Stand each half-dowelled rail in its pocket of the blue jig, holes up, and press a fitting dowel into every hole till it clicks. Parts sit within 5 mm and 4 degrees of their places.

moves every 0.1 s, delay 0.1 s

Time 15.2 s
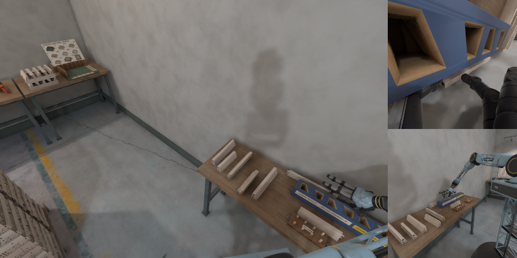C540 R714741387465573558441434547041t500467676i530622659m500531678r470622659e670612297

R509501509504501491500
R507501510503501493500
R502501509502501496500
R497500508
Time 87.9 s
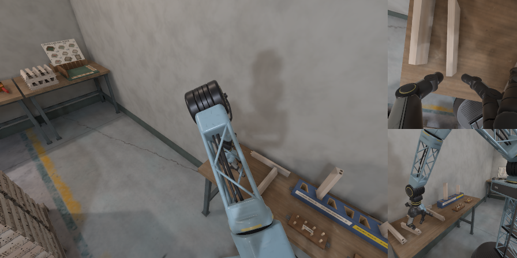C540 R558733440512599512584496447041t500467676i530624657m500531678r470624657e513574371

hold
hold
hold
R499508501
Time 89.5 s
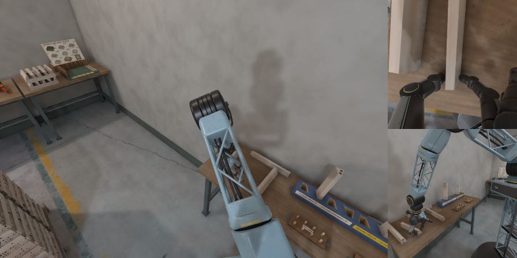C540 R559748442512599512585496448028t500474676i530624658m500525678r470624657e517585377

Rt500507497i500493506
Rt500507498i500492506r500492506
R500498500t500508498i500492506r500492506
R500495500i500492506r500492506
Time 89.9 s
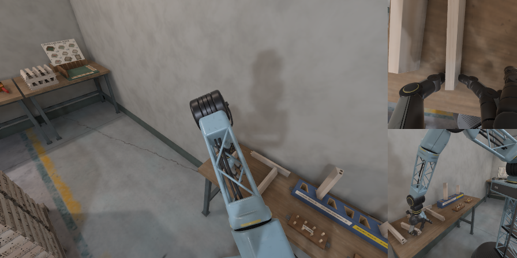C540 R559748442512599512585496448026t500474676i530616664m500523678r470616664e517585377

R500489501i500492505r500492505
R501481502499500501500t500507498i500492505r500492505
R502468504498499501500t500507498i500492505m500489497r500492505
R503458506497499502500i500492505r500492505
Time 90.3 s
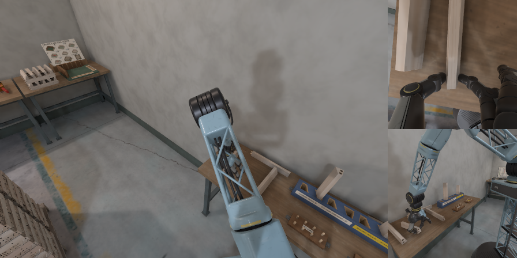C540 R559743442511599511585496448024t500475676i530606671m500522678r470607670e517582376

R503461505497499502500
R503471505
R502484503
R501492502
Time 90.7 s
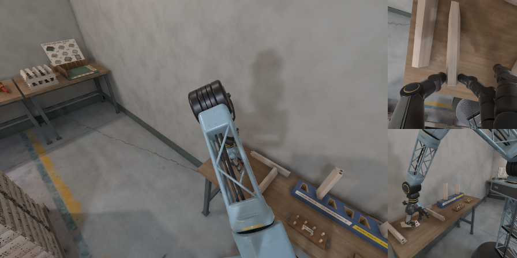C540 R560729444509599509586497449023t500475676i530599675m500521678r470600674e516574372

Rt500508498
hold
hold
R502491502499500501500
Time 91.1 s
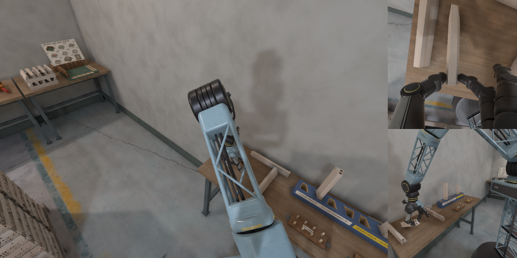C540 R560728444509599508586497449023t500476676i530599675m500522678r470600675e516573371

R504482505498499501500
R507470510498499502500
R508464513498499503500
R508468513498500502500
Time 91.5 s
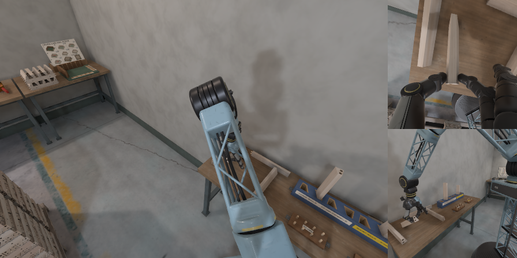C540 R563717448506600506586497450022t500476676i530599675m500522678r470600675e519569370

R505479509498500502500m500488496
R502489505
R502494503
hold
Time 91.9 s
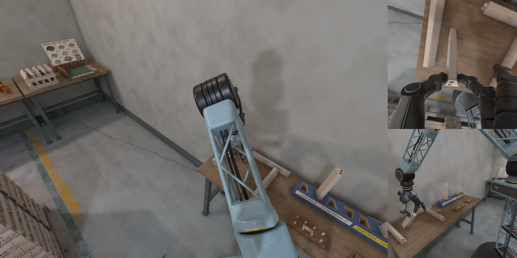C540 R564711450505600504587498450021t500477676i530599675m500521678r470600675e520568369

R500499500
hold
hold
R504492506499499501500
R508484512498499502500
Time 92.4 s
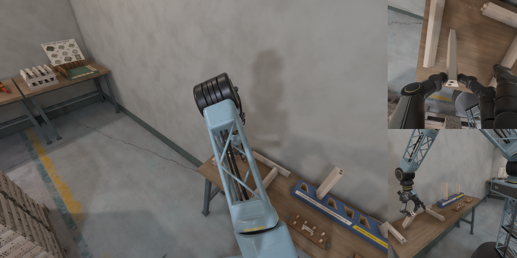C540 R564711450504600504587498450021t500477676i530599675m500521678r470600675e521567370

R513480517497500503500
R515482516497500503500
R518484504
R522485487499500501500t500508498m500490497
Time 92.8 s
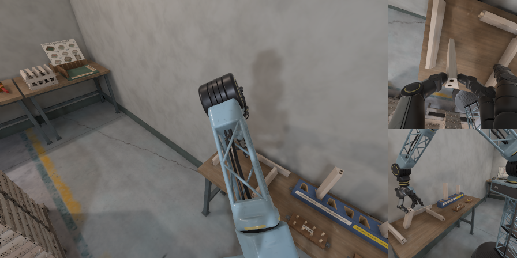C540 R569704456501600501587499450020t500477676i530599675m500520678r470600675e526568371

R531482468
R541480456
R547478449t500507498m500492498
R548479447t500504499m500494499e522468478
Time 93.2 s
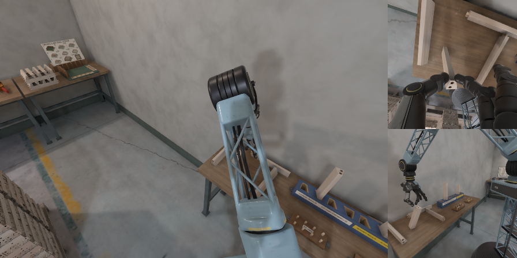C540 R583697443501600500587500451005t500483674i530599675m500512675r470600675e535555364

R548480448t500497502i500525482m500506503r500525482e522471479
R537486461t500499502m500504503e517480485
R518493482t500500502i500522484m500501503e508491494
Rt500503501m500498501
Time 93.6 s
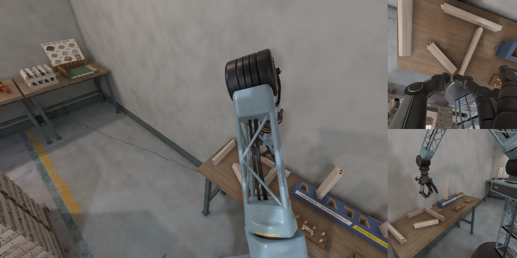C540 R600690425500600501587500450007t500483675i530619661m500514677r470620661e541546358

Rt500504500m500496500
R501499499500500500500t500505500m500495500
R502499498501499500500t500498500m500503500
R501502499501495500500t500494500m500508500
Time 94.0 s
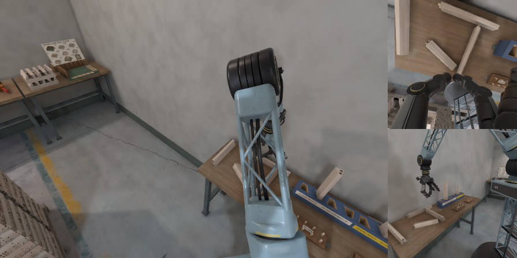C540 R600690425500600500587500451000t500487676i530625657m500509678r470624657e542546358

R499505499500488501500t500489500m500512500
R499508497500477501500t500488500m500513500
R499511495501468502500t500487500m500512500
R499513494502463502500t500487500m500512500
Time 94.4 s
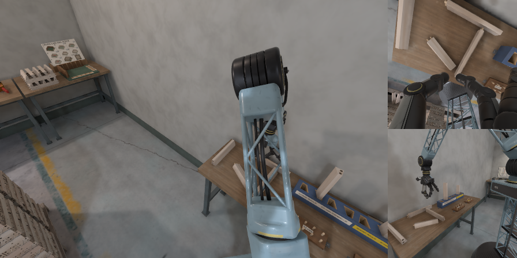C540 R600692424500600501594500466018t500479676i530625657m500520678r470624657e545546357

R499514494502461502500t500487500m500512500
R499515494503460502500t500488500m500512500
R499514494503460502500t500491500
R500513494503460501500
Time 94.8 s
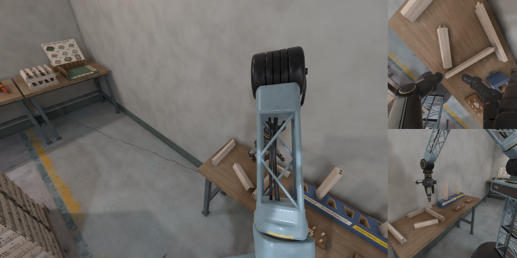C540 R600698421496600503596503527049t500463676i530625657m500535678r470624657e559544355

R499514494503460501500
R498514494504460501500
R499514493504461501500
R499514493504461501500
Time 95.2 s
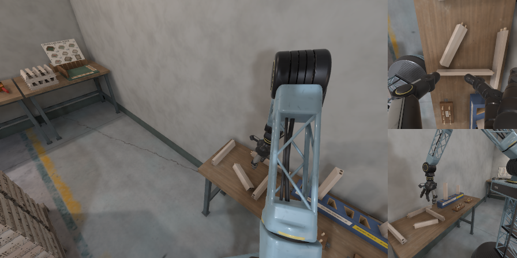C540 R599704419494600504566501575056t500459676i530625657m500538678r470624657e571544354

R499515494504460501500
R499514494505460501500
R499514494505461500500
R499514494506461500500
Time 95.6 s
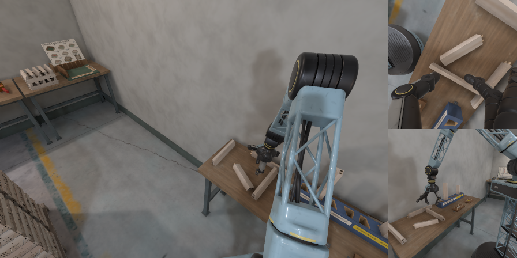C540 R598710417491599506514495599056t500459676i530625657m500538678r470624657e583546352

R499515494506460500500
R500514493506461500500
R499514494506461500500
R498514494506461499500
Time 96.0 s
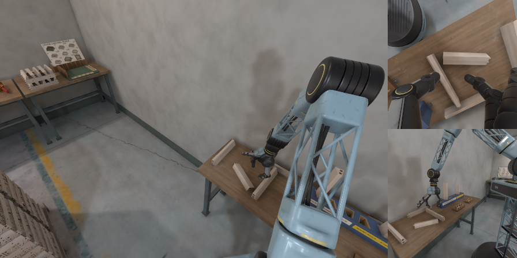C540 R598715415489599508466489593056t500459676i530625657m500538678r470624657e593549350

R499514495507461499500
R499514494507461499500
R499515494507461499500
R499515494508461499500
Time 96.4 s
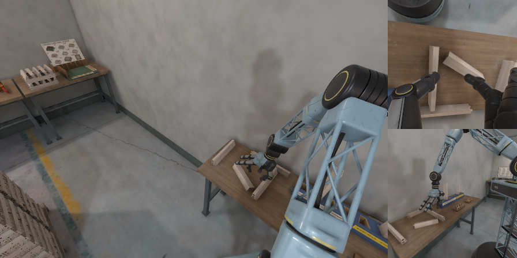C540 R598721412486599509421483559056t500459676i530625657m500538678r470624657e606554347

R499514494508461499500
R500513494508462498500
R499513495508464498500
R498512496507471499500
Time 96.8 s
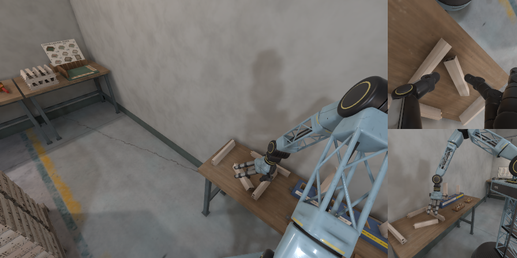C540 R597728410483598511401483499056t500459676i530625657m500538678r470624657e620562344

R499510497505479499500
R498510500503488499500
R496511503
R497509504
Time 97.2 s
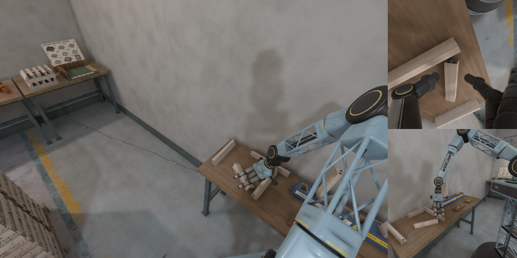C540 R596732409481597512405485472056t500459676i530625657m500538678r470624657e624567344

R499506503
R499502501500500500500
R499501500
hold
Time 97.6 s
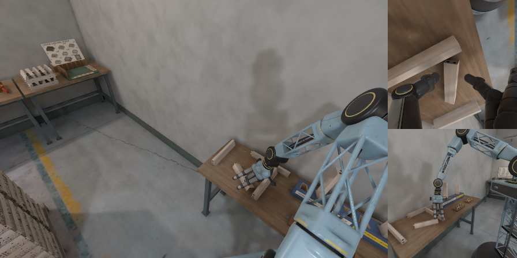C540 R596734410481597512405485472056t500459676i530625657m500538678r470624657e624568345

R500500500
R500500501
R497506504499499499500
R494512507497499498500
R493519508497499498500
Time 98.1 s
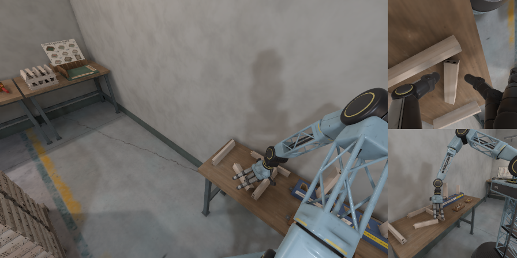C540 R596735411482598512405485472056t500459676i530625657m500538678r470624657e623569346

R496522507497499498500
R498521503e489514518
R499517502e492510513
R499514499e496508508
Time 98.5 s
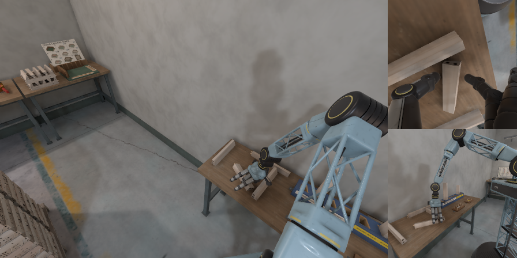C540 R593744413483598507405486471056t500459676i530625657m500538678r470624657e618576355

R500511499e499507505
Re499504503
hold
R500501500
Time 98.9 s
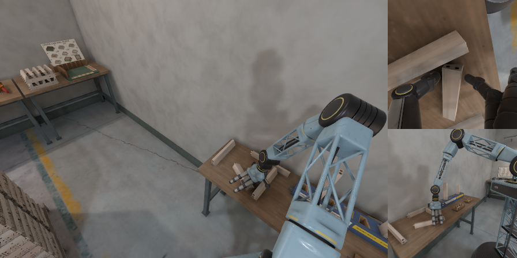C540 R593748413484598507405487471056t500459676i530625657m500538678r470624657e618578357

Rt500502500m500498500
Rt500505500m500495500
hold
Rm500495500
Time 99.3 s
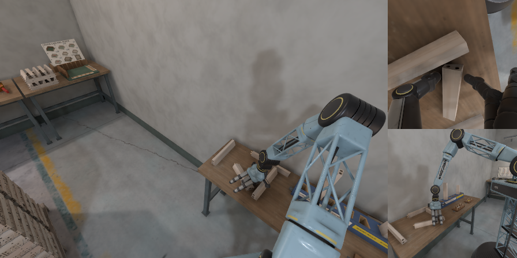C540 R594748413484598507405487471049t500462676i530625657m500535678r470624657e618578357

Rt500505500m500495500
Rm500495500
Rt500505500m500495500
Rt500501500m500497500
Rt500506498i500496503m500491497r500496504
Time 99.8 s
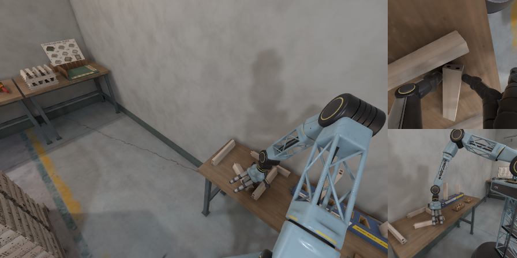C540 R594748413484598507405487471042t500465676i530625657m500531678r470624657e618578357

Rt500510497i500493506m500484495r500493506
Rt500512497i500493506m500482495
Rt500512497i500492506r500492506
Ri500492506m500483495r500492506
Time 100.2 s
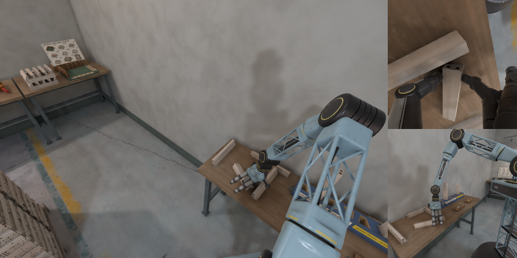C540 R594748413484598507405487471040t500466675i530617663m500529678r470617663e618578357

Ri500492506r500492506
Ri500492505r500492505
Ri500492505r500492505
Ri500492505r500492505
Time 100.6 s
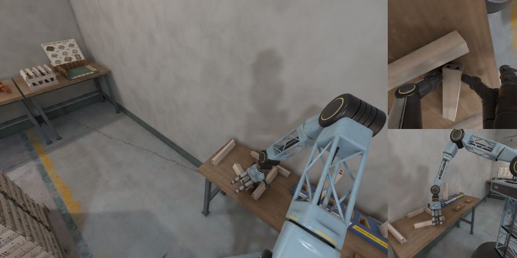C540 R594748413484598507405486471040t500466675i530607670m500529678r470608670e618578357

Ri500492505r500492505
Ri500493504r500493504
hold
hold
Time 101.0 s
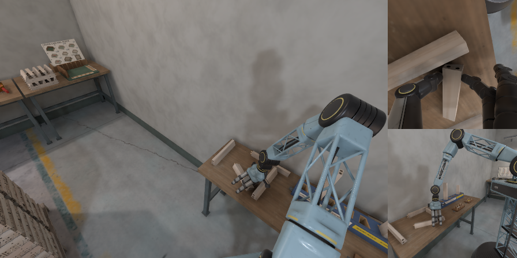C540 R594748413484598507405486471040t500466675i530599675m500529678r470599675e618578357

R500499500
R500497500i500498501r500498501
R500495500
R500494501500501500500
R499492501
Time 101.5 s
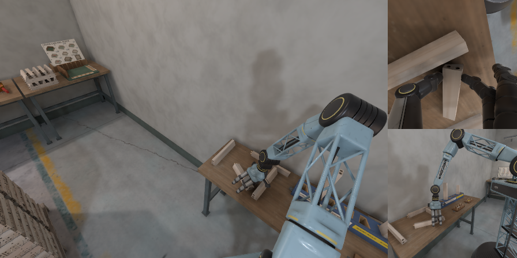C540 R593747413484598507405486471040t500467675i530598676m500529678r470598675e618577356

R499489502501501500500
R500486502501501499500
R500484502
R499483503500502500500
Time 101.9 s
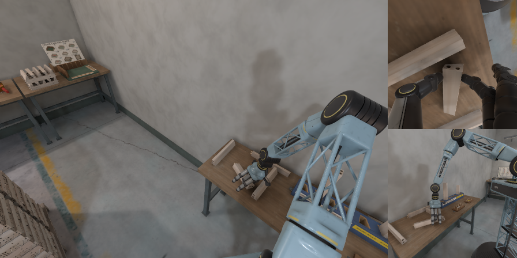C540 R593743414484598509405487472039t500467675i530597676m500529678r470598676e617574355

R499482504
R499484504500502500500
R498487503
R498491503
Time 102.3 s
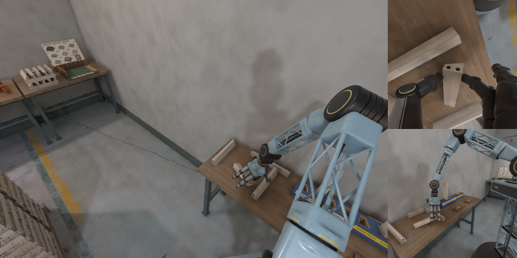C540 R593736416485598509404487475039t500467675i530597676m500529678r470597676e615568352

R499494502501500500500
hold
hold
hold
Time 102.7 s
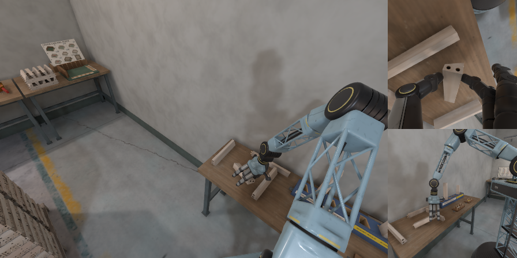C540 R593734416485598510404488475039t500467675i530597676m500529678r470597676e615567352

R501508497500499500500
R502517495
R502523494499498500500
R501522495499498500500
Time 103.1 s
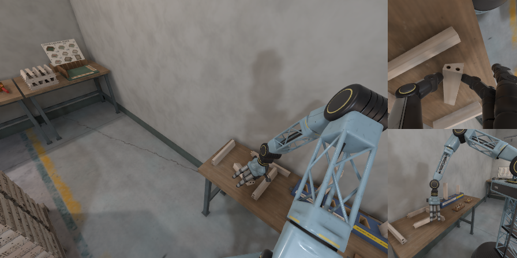C540 R593737415485598509404488474039t500467675i530597676m500529678r470597676e616569353

R501520496499498500500t500510498m500488497r500499500
R501516497t500507499m500493499
R501511498500499500500t500496503i500527481m500509505r500528481
Rt500497503m500510507
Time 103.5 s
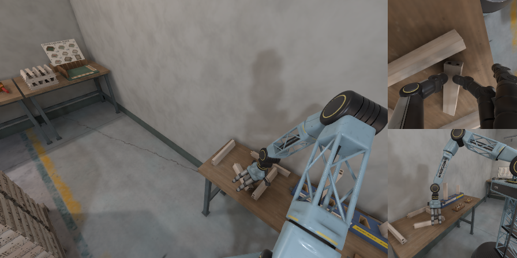C540 R593745414484598508405487472005t500479673i530597676m500508671r470596676e617575356

R500499500t500498503m500510508
R499499500r500508493
Rt500503501m500507506
Rt500504500m500504504
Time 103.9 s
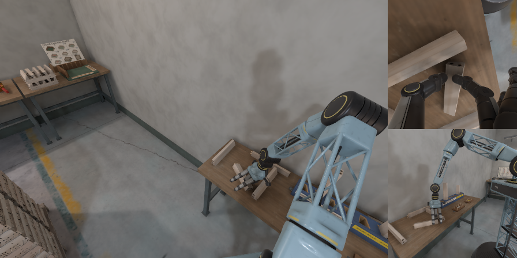C540 R594744414484598508405487471007t500478676i530624657m500508674r470624658e618575355

Rt500504500m500504504
R499503500t500505500i500501500m500503504
R499506500t500505500m500503504
R499510499m500503504
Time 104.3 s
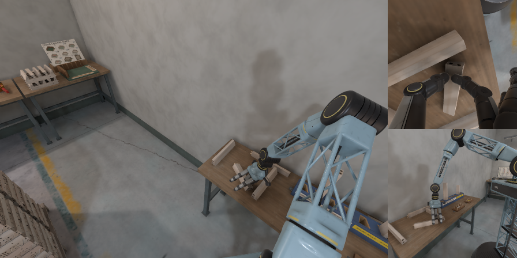C540 R594744414484598508405487471002t500481676i530625657m500507674r470625657e617575355

R499513498t500505500m500503504
R498515497t500499500m500513505
R499514498t500496499m500521506
Rt500493499m500529507
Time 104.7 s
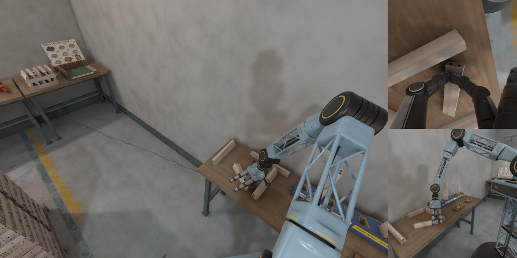C540 R594745414485598508405488471000t500483676i530625657m500502672r470625657e617576357

Rt500488500m500537508
R497511497t500484500m500544509
R495511496500500498500t500483500m500552509
R494512497501500496500t500487500m500556507
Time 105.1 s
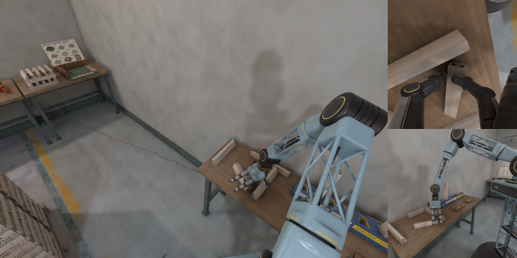C540 R594746414484598508405487471020t500471676i530625657m500514670r470625657e617576357

R493513497501500494500m500556505
R494514497501500494500m500554505
R494514497501500495500m500550505
Rm500546505
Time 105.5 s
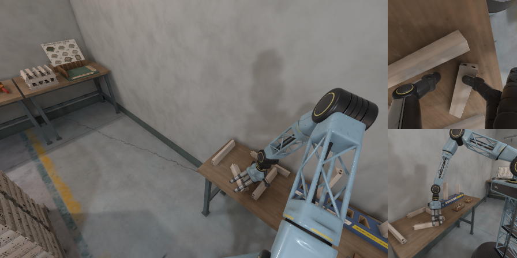C540 R594746415490599510405493471050t500461676i530625657m500534671r470625657e610574360

Rm500544505
R493515496m500541506
Rt500498500m500538505
R492512496m500537505
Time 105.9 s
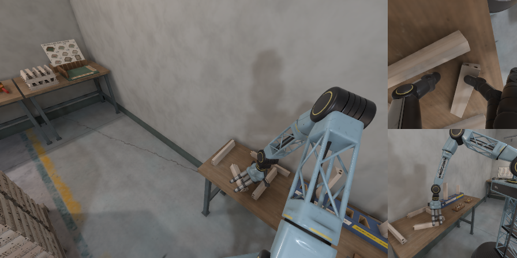C540 R595746415490599510405493471053t500461676i530625657m500536672r470625657e610573360

R492506496m500536505
R493499497m500535505
R495492499m500528503
R497487500m500511502
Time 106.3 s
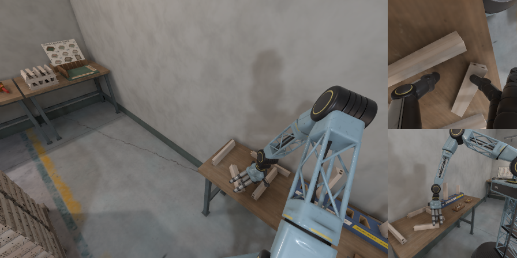C540 R593745413490599509404493471077t500459676i530625657m500559678r470625657e610572359

R499484500m500482501
R502489499m500471500
R502494500m500472499
R501497500
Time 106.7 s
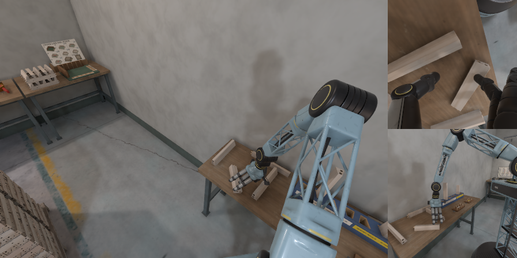C540 R593739413492599510404495471068t500459676i530625657m500551679r470625657e606567357

Rm500493499
R499500500
hold
hold
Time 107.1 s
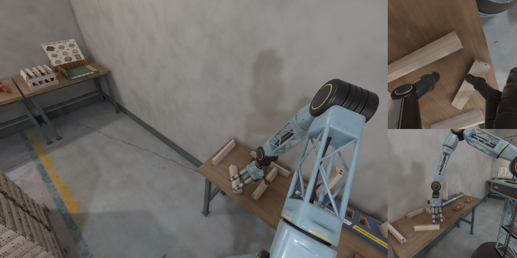C540 R593739413492599510404495471058t500459676i530625657m500540678r470625657e606566357

hold
R492499498501504500500t500499500m500501500
R482498495503508500500
R471497492504512500500
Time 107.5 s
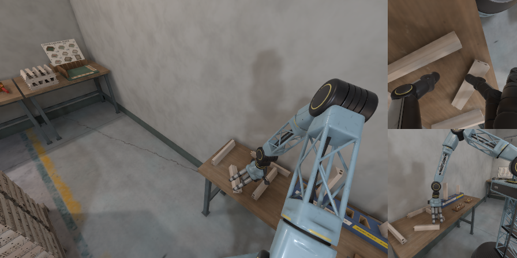C540 R591739413492599511403495475058t500458676i530625657m500540678r470625657e601565358

R468497490504514500500t500499500
R468497490505514500500
R473497492504512500500
R479498494503509500500
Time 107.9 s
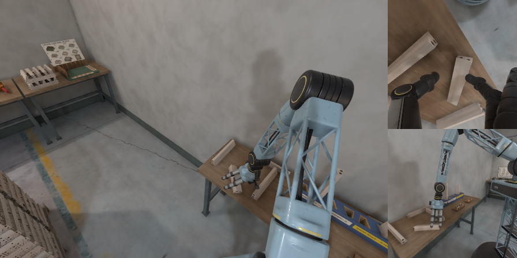C540 R578737409495598519400496493060t500458676i530625657m500541678r470625657e584559363

R488499497502505500500
R494500497501503500500
hold
R499500500
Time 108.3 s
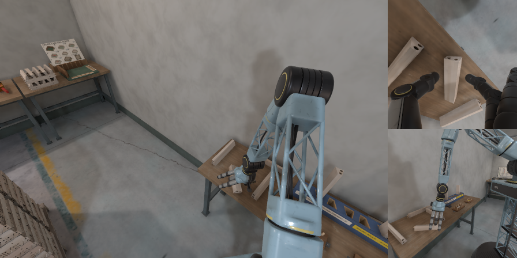C540 R574737408496597522400496500060t500458676i530625657m500541678r470625657e578558364

hold
hold
R500507500
R499515500500499499500
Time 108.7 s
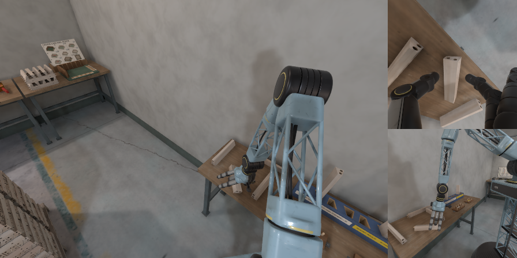C540 R574737408496597522400496500060t500458676i530625657m500541678r470625657e577558364

R499522500
R499523500
R500520499
R500514500
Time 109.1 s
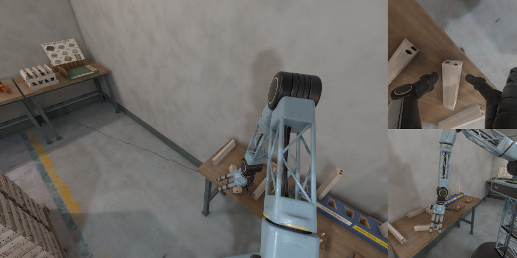C540 R573746408496598522400496499060t500458676i530625657m500541678r470625657e575566370

R500509500
R500506500
hold
R500503500
